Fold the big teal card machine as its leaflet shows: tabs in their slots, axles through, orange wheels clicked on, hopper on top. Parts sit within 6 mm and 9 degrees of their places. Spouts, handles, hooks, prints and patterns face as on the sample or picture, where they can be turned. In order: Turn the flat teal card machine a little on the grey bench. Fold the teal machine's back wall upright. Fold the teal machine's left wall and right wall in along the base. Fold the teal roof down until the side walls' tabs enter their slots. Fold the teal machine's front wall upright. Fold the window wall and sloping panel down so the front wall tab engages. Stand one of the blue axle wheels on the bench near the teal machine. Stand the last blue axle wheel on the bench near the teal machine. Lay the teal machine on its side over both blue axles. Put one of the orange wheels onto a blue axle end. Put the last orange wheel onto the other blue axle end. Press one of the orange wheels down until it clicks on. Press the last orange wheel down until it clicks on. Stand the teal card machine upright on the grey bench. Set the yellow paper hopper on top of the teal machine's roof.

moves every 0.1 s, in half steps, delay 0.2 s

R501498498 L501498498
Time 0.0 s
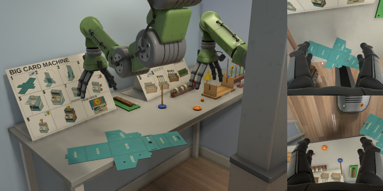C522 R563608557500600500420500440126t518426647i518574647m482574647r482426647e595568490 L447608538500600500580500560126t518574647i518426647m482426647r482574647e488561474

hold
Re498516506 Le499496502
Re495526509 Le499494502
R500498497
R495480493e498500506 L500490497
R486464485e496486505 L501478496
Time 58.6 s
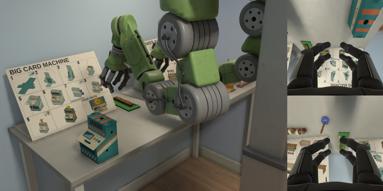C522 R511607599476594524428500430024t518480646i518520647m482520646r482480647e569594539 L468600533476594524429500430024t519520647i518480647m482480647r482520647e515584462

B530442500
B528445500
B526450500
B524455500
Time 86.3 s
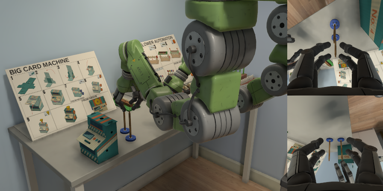C522 R511632545441576474540500408060t518462647i518538646m482538647r482462647e588604498 L479620525488594532405499468022t519519646i518481646m482481646r482519647e517589440

hold
L499484492504480495500t500506500i500494500m500494500r500506500
L499470486508460491500t500512500i500489500m500488500r500512500
L500466479513442488500t500516500i500484500m500484500r500516500
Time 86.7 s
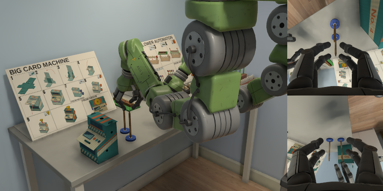C522 R511632545441576474540500408060t518462647i518538646m482538647r482462647e588604498 L479619525488594532407501463024t519520646i518480646m482480646r482519647e517588440

Re499498502 L498470475516430485500t500518500i500482500m500482500r500518500e509504481
L498474472519426482500t500517500i500482500m500482500r500518500
L496478470520424480500t500511500
L496482468521424479500m500493500
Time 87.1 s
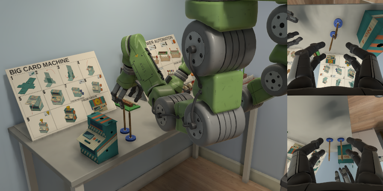C522 R511632545441576474540500408060t518462647i518538646m482538647r482462647e588604498 L478612521482592536436516425064t519540647i518461647m482461647r482539647e520588436

L496484468524426478500
L496486465527426478500
L496488465527428478500
L496492465525428477500
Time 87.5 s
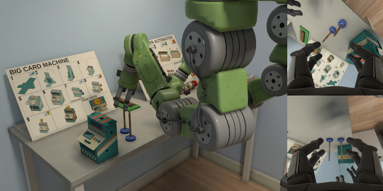C522 R511632545441576474540500408060t518462647i518538646m482538647r482462647e588604498 L477609514476588540488538408075t519546647i518454647m482454647r482546647e523589428

L495494464527428475500
L495498464529428475500
L495502464532430475500
L495506464532432475500
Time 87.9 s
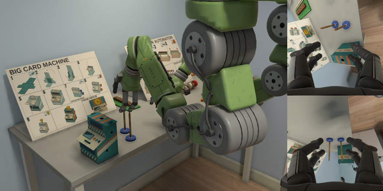C522 R511632545441576474540500408060t518462647i518538646m482538647r482462647e588604499 L476607507469585542542552426076t519546647i518454647m482454647r482546647e526590420

L495508464534432473500
L493508465534432473500
L493510465535434472500
L493510465538434472500
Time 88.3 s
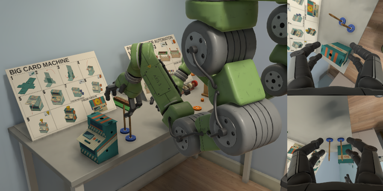C522 R511632545441576474540500408060t518462647i518538646m482538647r482462647e588604499 L474609499462580546583552477076t519546647i518454647m482454647r482546647e531593411

L493510465539434473500
L495510466539436473500
L493510465540436472500
L491514468542440470500
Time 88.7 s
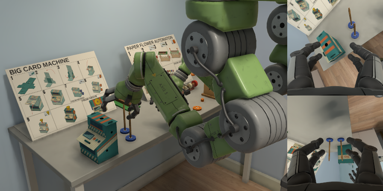C522 R511632545441576474540500408060t518462647i518538646m482538647r482462647e588604499 L472611493457576549590535526076t519546647i518454647m482454647r482546647e536594402

L487518475538444472500
L485522490530458478500
L483522501519474487500
L489514504510488495500
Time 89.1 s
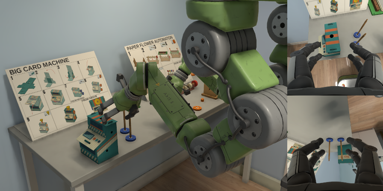C522 R511632545441576474540500408060t518462647i518538646m482538647r482462647e588604499 L469615488452572550576505565076t519546647i518454647m482454647r482546647e539595396

hold
hold
L503498497500500500500
hold
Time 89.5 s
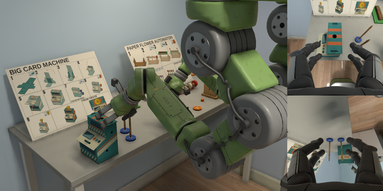C522 R511632545441576474540500408060t518462647i518538646m482538647r482462647e588604499 L467617489451571551572500569076t519546647i518454647m482454647r482546647e539596396

hold
hold
L487512509
L475528520
L471536525
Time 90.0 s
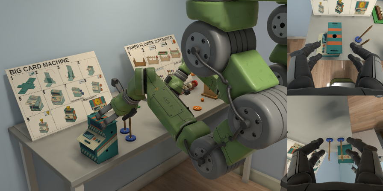C522 R511632545441576474540500408060t518462647i518538646m482538647r482462647e588604499 L467617489451571551572500569076t519546647i518454647m482454647r482546647e539596397

L473536525
L478534523
L481528518
L488514511
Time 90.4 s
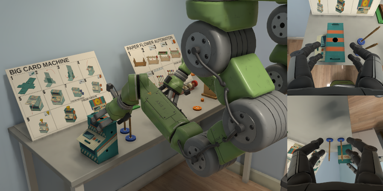C522 R511632545441577474540500408060t518462647i518538646m482538647r482462647e588604499 L461625495451571551572500569076t519546647i518454647m482454647r482546647e535598402

L496504502
hold
hold
Lt500497500i500503500m500503500r500498500
